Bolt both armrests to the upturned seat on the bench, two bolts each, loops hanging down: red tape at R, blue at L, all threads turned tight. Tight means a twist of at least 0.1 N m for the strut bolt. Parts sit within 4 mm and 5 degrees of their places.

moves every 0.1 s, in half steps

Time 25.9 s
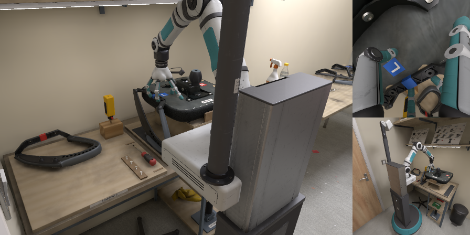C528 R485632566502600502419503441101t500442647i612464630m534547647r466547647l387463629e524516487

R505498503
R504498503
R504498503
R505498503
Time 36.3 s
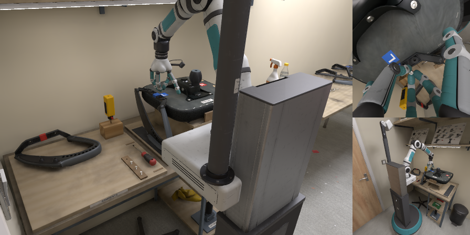C528 R484621560500600500419500441008t500489646i597469640m507510646r493510646l402468641e527511480

R502498498
hold
hold
hold
R505506495
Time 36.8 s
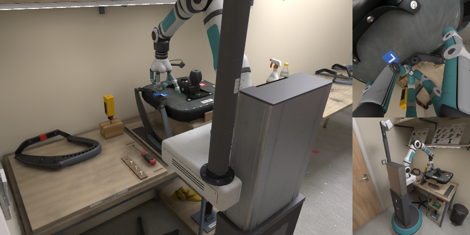C528 R484621560500600500419500441008t500489646i597469640m507510646r493510646l402468641e527511480

R510514490t500503499m497498498r502496498
R513522486
R513526486
R508524491
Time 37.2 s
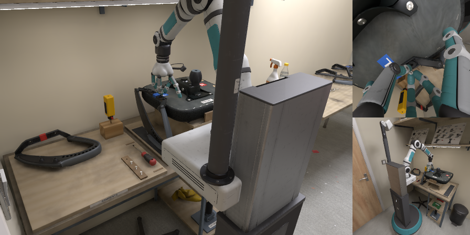C528 R486625558500600500419500441008t500488646i597469640m506510646r493509646l402468641e527511480

R505518495
R500512498
R500508500
R500506500
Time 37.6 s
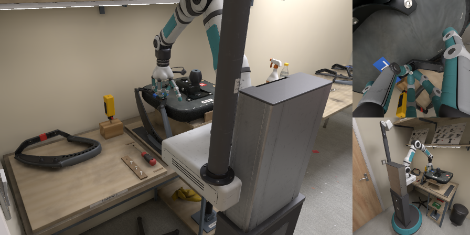C528 R486629557500600500419500441007t500488646i597469640m506510646r493509646l402468641e527511481

R502506498
hold
R502500498m499498499
hold
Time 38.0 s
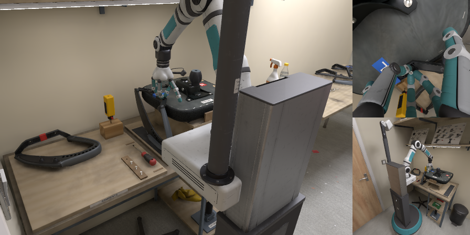C528 R486630557500600500419500441007t500488646i597469640m506510646r493509646l402468641e526512481

hold
Rt500502499m499499500r501499499
R502496498t500499500m499500500r500499500
R502494498m500501500r500501500
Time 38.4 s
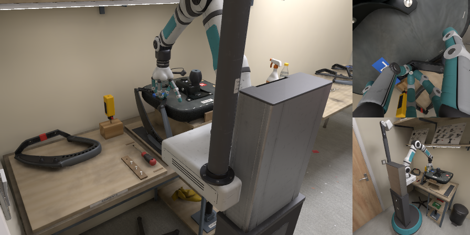C528 R486630557500600500419500441008t500488647i597469640m507510647r492510646l402468641e526512481

R502492498t500499500r499501500
R500486500t500499500
R498478502t500499500m501501500r499501500
R489466506t500496500m502503500r498503500
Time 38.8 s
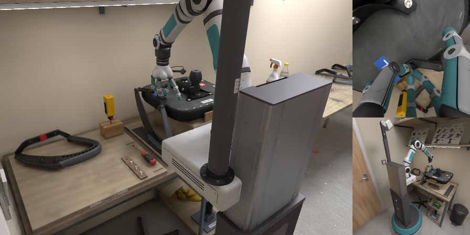C528 R486627557500600500419500441011t500486647i597469640m507511646r491511646l402468641e527511480

R479456512t500496500i507498496m503504500l493498495
R464452517i510497493r498503500l490497492
R452452523i511496492l488496491
R452460523i509497493l491497493
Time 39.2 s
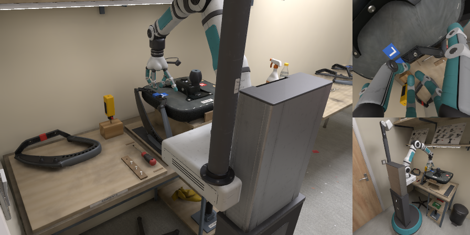C528 R478617561500600500419500441019t500483647i606466635m510514646r489513646l394465634e525512481

R459470522i506498495
R466478518500500500500i504499497r500501500l497499498
R475486511
R484490507i503499497
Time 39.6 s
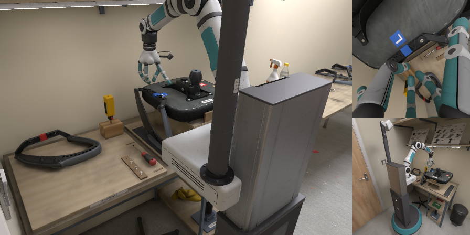C528 R470612565500600500419500441020t500482647i611464631m510514646r489514646l388463630e521515484

R491492504i502499498l499500499
Ri502499498
hold
hold
hold
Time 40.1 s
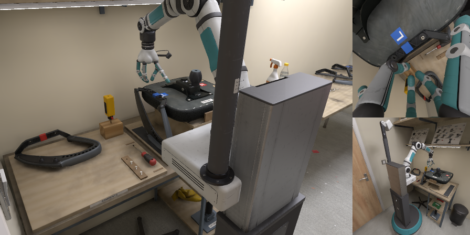C528 R469612566500600500419500441020t500482647i613463629m510514646r489515646l389464631e520516484

hold
R494500478
R485500454
R474504427
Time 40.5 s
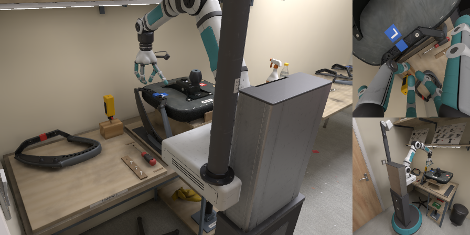C528 R466612560500600500419500441020t500482647i613463629m510514646r489515646l389464631e520514482

R463508409
R454514393
R450520384
R453532382
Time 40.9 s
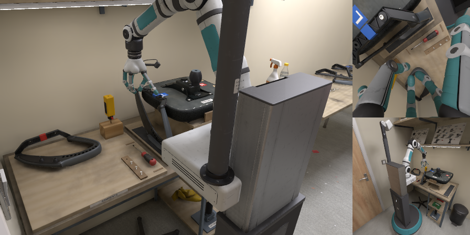C528 R457615539500600501419500441020t500482647i613463629m510514646r489515646l389464631e519509471

R458548387
R469572400
R481590414
R494608431
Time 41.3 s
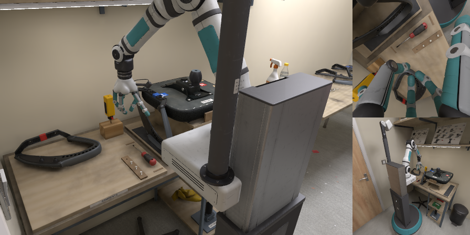C528 R448633516500600501419501441020t500482647i613463629m510515646r489515646l389464631e514509466

R503618444
R510622453
R510622461
R508610469
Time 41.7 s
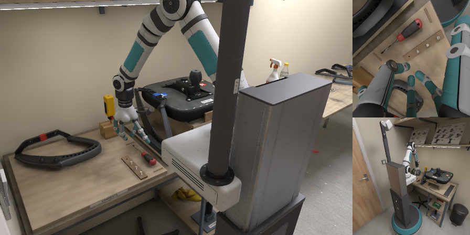C528 R449657507500600500419500441020t500482647i613463629m510515646r489515646l389464631e503517470

R509592477
R507570487
R504552493
R503536496
